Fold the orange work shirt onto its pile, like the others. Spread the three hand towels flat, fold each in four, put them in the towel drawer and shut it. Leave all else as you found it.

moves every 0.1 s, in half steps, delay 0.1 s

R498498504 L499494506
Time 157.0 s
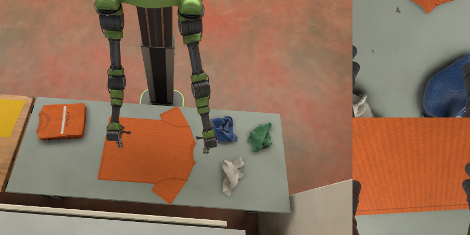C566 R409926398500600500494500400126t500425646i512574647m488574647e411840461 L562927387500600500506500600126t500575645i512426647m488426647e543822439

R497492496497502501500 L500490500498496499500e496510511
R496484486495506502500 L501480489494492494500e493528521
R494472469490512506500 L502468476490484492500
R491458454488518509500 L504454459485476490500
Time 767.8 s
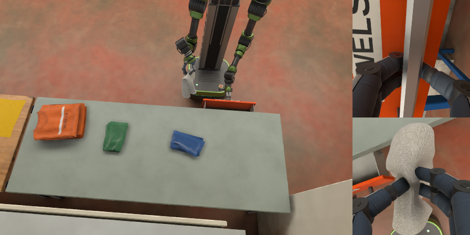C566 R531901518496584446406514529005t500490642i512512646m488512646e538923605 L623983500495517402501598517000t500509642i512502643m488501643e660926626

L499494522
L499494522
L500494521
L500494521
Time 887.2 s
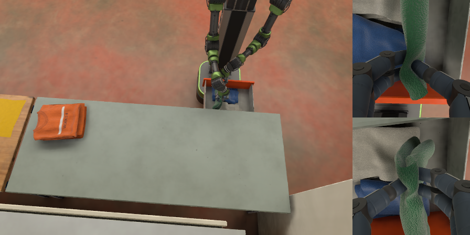C566 R599943485496600495400497509007t500488642i512512645m488512645e578886575 L602943522494595469401497510000t500508642i512491645m488491645e682894601

R505502503 L505504503
R514506503499500502500 L512506502499500502500
R523512504501500503500 L522512505500500504500
R531518506500500504500 L529514505500502504500
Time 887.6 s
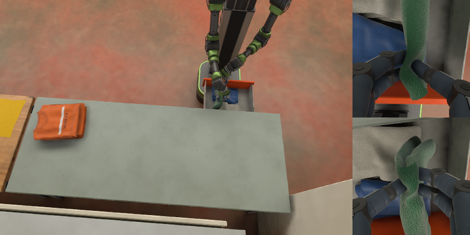C566 R600944485495600495400496509007t500488642i512512645m488512645e579886575 L604944522493595469401496510000t500508642i512491645m488491645e683894602

R536520506500500504500 L531518506500502504500
R537520504500500504500 L532520504500502504500
R537520504500500504500 L529520505502502505500
R532522504500500504500 L524522506502500505500
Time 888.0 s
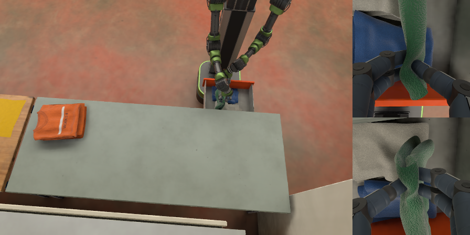C566 R607948485492600496401493509007t500488642i512512645m488512645e581886575 L609948523490595470401493511000t500508642i512491645m488491645e686894605

R524524506500500504500 L508526507500500504500
R513526505 L490528506
R507526504 L478530506499502502500
R503526504499500502500 L474528506
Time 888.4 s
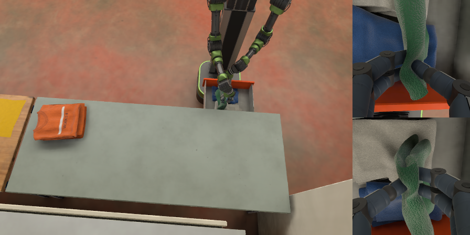C566 R610953486490599496401491509007t500489642i512512645m488512645e583885574 L609953524488595470401491511000t500508642i512491645m488491645e686894606

R503522504 L478524506
R503516504 L484518505501500503500
R502508501 L491510504
hold
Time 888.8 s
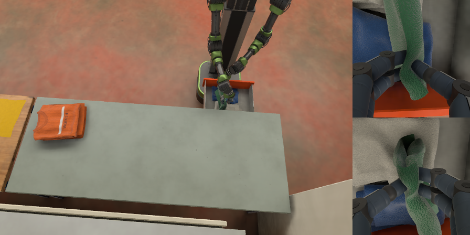C566 R610956486490599496401490509007t500489642i512512645m488512645e583885574 L606956524487595470401490511000t500508642i512491645m488491645e685894604

hold
hold
hold
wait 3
R501502503 L499502502
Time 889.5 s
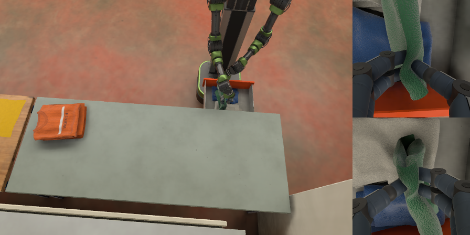C566 R610956486490599495401490509007t500489642i512512645m488512645e583885574 L605957524487595470401490512000t500508642i512491645m488491645e685894604

R502504501501500503500 L501506503
R504508502 L501510503499500502500
R504508500 L504512502
R504510502499502502500 L504512502501502503500
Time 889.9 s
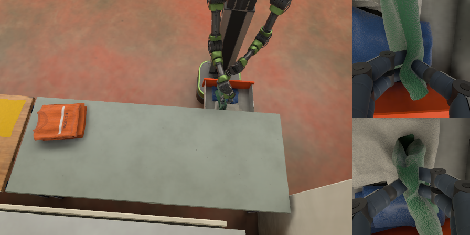C566 R611958486488599496401489509007t500489642i512512645m488512645e584885573 L606958524486594470401489512000t500508642i512491645m488491645e685894604

R504510502 L504512502501502503500
R504510502498500504500 L502512501
R504510500 L502512501499500502500
R504508500500500504500 L504512502499500502500
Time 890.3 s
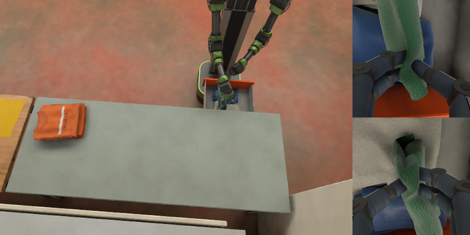C566 R611960486487599496401487509007t500489642i512512645m488512645e584885573 L606961524485594471402488512000t500508642i512491645m488491645e685894604

R506508501 L508510502500500504500
R509506500501500503500 L510510503
R509508500501500503500 L511508501500502504500
R509508500 L509508500
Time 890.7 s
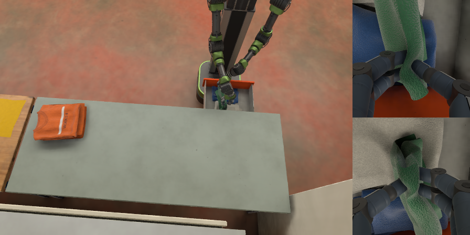C566 R612961486485599496402485509007t500489642i512512645m488513645e585884572 L607963524483594471402486513000t500508642i512491645m488491645e686894605

R509508500499500502500i500483493 L509508500
R509506500499500502500 L511508501501502503500
R511506501501500503500 L511508501
R511504501501500503500m500483493 L511508501
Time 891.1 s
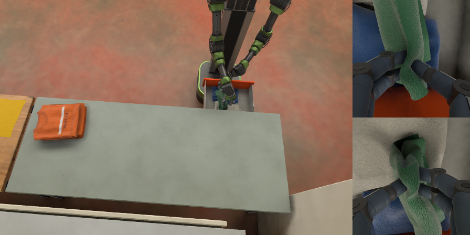C566 R614963486484599496402484509007t500489642i512512645m488513645e586883571 L609964524481594471402484514000t500508642i512491645m488491645e686894606

R511504501 L511506501499500502500
R509506500498500504500 L511506501499500502500
R509506500 L511506501500500504500
R511506501 L511506501
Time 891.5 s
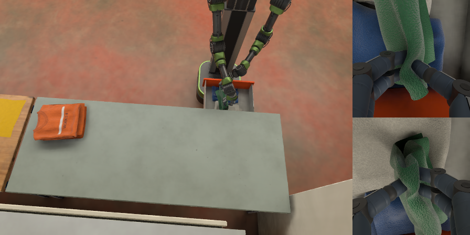C566 R616964486482598496402482509007t500489642i512512645m488513645e588882570 L611966524479593471402483514000t500508642i512491645m488491645e687894606

R511506501501500503500 L513508500501502503500
R511506501 L513508500
R510506499501502503500 L511508501499502502500
R510506499 L511508501
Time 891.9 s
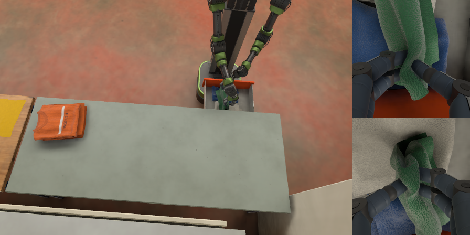C566 R618966485480598497402481509007t500489642i512512646m488513645e589881568 L613967523478593471403481515000t500508642i512491645m488491645e687894607

R510506499499500502500 L511508501501500503500
R511506501498500504500 L511506501501500503500
R511506501i500483492 L511506501
R511506501501500503500 L511506501499502502500
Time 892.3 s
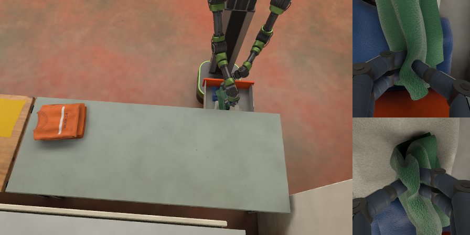C566 R620967485478598496403479510007t500489642i512512646m488513645e590880567 L615969523476593472403480515000t500508642i512491645m488491645e687894608

R511506501 L511508501499502502500
R512506500501500503500 L511508501501500503500
R511506501t500519491 L511508501501500503500
R511506501499500502500 L511508501
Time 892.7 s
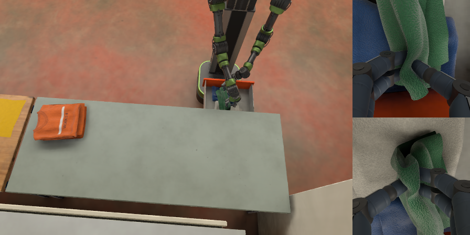C566 R622969485477597497403477510006t500489642i512512646m488513646e592879565 L617970523475593472404478515000t500508642i512491645m488491645e688894608

R511506501499500502500 L511508501499502502500
R512506500499500502500m500482492 L511508501
R509506500 L509508500501500503500
R506504501499500502500 L506506501
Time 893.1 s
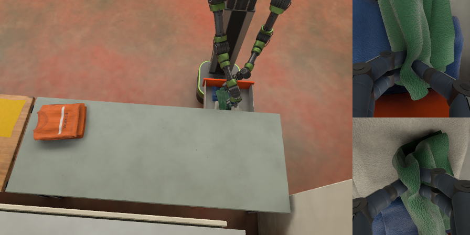C566 R623970485476597497403476510006t500489642i512512646m488513646e594878564 L619972523474592472404477516000t500508642i512491644m488491645e688894608

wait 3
Lt500484492i500514494m500515494
Lt500491497i500508497m500508497
Lt500504502i500496501m500497501
R502498501 L497500501499500497500t500510503i500491502m500492502
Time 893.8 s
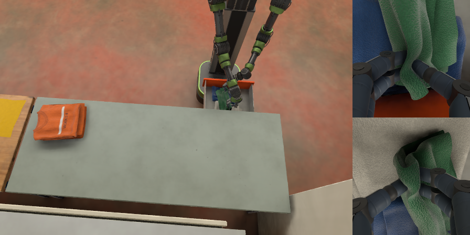C566 R624970485476597497403476510006t500489642i512512646m488513646e594877563 L620972523473592472404477515001t500508643i512491645m488490645e688894608

R504498500 L496500503498498495500t500514503i500489501m500489501
R506498501 L495500502498498492500t500513502i500490501m500490501
R506500501 L495500502499498490500t500508501m500493500
L493502501499498490500t500503500
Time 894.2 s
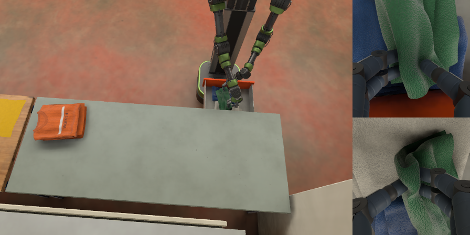C566 R625970485476597497403476510006t500489642i512512646m488513646e595877563 L619973523478593471403481515026t500522646i512479646m488480647e687894608

R504500502 L493502501500498491500t500502500i500497500m500497500
R505498503 L494502503499498493500
R506498501 L495500502499496493500t500503500i500496500m500496500
R506498501 L495500502499496493500t500503500
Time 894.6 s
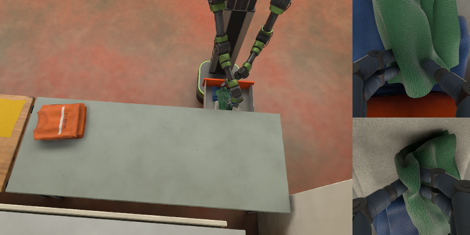C566 R626970485476597497403476510006t500489642i512512646m488513646e595876562 L618973523483594471402486513031t500524646i512476647m488477647e687894607

R506500501 L494502503499498490500t500504500i500496500m500496500
L494502503499498490500m500497500
R504500502 L495502502499498493500t500504500i500496500m500496500
R504498502 L495500502499496493500
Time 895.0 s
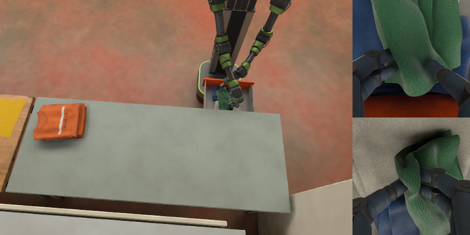C566 R627971485476597497403476510006t500489642i512512646m488513646e596876562 L617973523488595470401492511039t500528646i512472647m488473647e687894606

R506498501 L495502502499496493500t500504500i500496500m500496500
R506498501 L495502502499498490500t500503500
R506498501 L494502503499498490500t500504500i500496500m500496500
R504498500 L495500502499498493500
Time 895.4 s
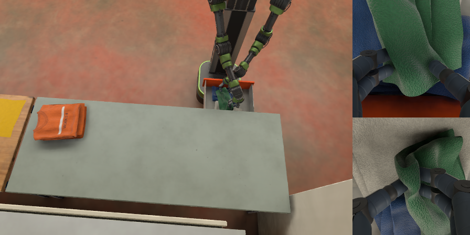C566 R628971485476597497403476510006t500489642i512512646m488513646e596875561 L616974523494595469401497510046t500532646i512469647m488469647e686894605

L495500502499498493500
R502498501
Lt500501500m500499500
hold
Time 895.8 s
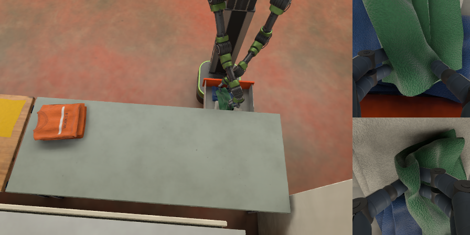C566 R628971484476597497403476510006t500489642i512512646m488513646e597875561 L616974523497595469400500509050t500534645i512467647m488467647e685894604

hold
R501498503t500518492i500484493m500483493 Lt500503500i500497500m500497500
R504500502501500498500t500509496i500491496m500490496 L504498502499500502500
R508500502t500496502i500502500m500501500 L506498501501500503500t500505500i500496500m500495500
R509498500499500497500t500490503i500507501m500506501 L508498502501500503500i500497500
R511498501499500497500t500488503i500508501m500509501 L509496500501500503500t500505500i500495500m500495500
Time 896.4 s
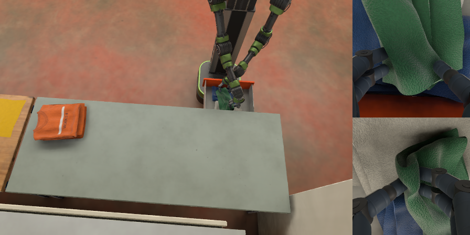C566 R630971484476597497403477510013t500485644i512516646m488515646e597874560 L617974523496595469400499509058t500538645i512463647m488463647e686894605

R511498501499500497500t500489502i500508500m500508500 L508496502501502503500
R511498501500500496500m500506500 L508496502500502504500t500505500i500495500m500495500
R511498501t500498500i500503500m500503500 L509498500
R509498500499500497500t500499500i500502500m500503500 L509496500t500505500i500495500m500495500
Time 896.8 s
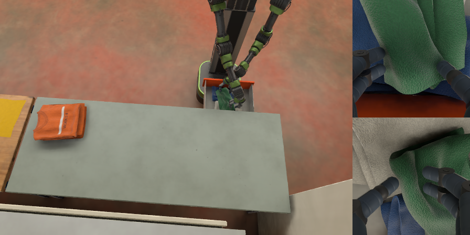C566 R631971484479598497403479510031t500475646i512523647m488523647e598873559 L618974523494595470401497510068t500543645i512458647m488458647e686894606

R509498500499500497500 L509496500499500502500t500503500
R511498501499500497500t500498500i500503500m500503500 L509496500501502503500t500505500i500495500m500495500
R511498501500500496500 L509496500t500503500
R511498501t500497500i500504500m500503500 L509496500501500503500t500505500i500495500m500495500
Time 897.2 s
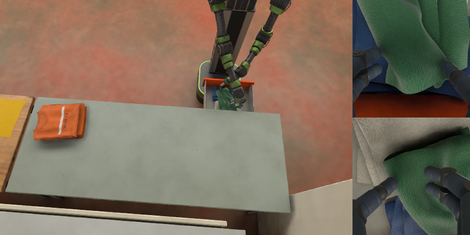C566 R634971484480598497402481510035t500474646i512525647m488526647e599873559 L620973523492595470401495510077t500548646i512454647m488454647e687894607

R508498502499500497500 L508498502500500504500
R510498503499500497500t500496500i500503500m500503500 L508498502t500505500i500495500m500495500
R510498503499500497500 L508496502
R511498501500500496500t500496500i500503500m500503500 L509496500499502502500t500505500i500495500m500495500
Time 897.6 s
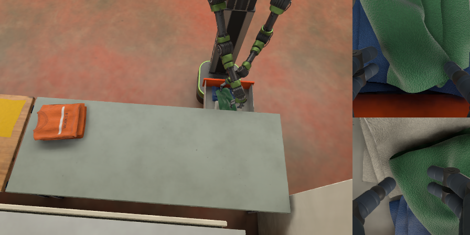C566 R635971484482598497402482510041t500470646i512529647m488528647e599872558 L621973523490595470401493510086t500552646i512449647m488449647e688894608

R509498500 L509496500
R506500501499498497500 L507496499501502503500
R504498500
L502498501499500502500
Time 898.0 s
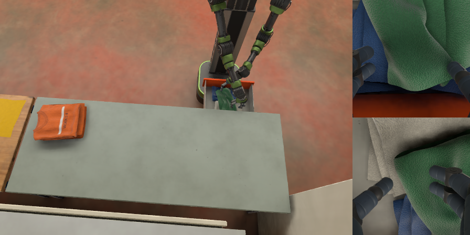C566 R637971484484599496402484509046t500468646i512531647m488530647e600871557 L623972523489595470401492512093t500555646i512446647m488446647e688894609

hold
hold
hold
hold
